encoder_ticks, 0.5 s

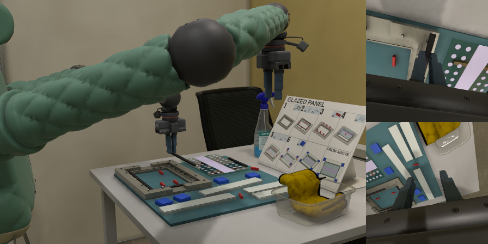R joints 114 38 -98 87 -72 98 -129, 844 -190 335, 0 0 -100, -3 -100 0, 46. L joints 104 59 -107 118 94 -82 -25, 679 291 79, 1 0 -100, 99 12 1, 9. Torso joints 490. Camera 234 -1225 476, 31 94 -18, 95 -32 -3
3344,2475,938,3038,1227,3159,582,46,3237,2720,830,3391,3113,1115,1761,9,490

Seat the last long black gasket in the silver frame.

3345,2474,939,3037,1228,3161,582,46,3219,2677,816,3423,3093,1141,1832,6,488
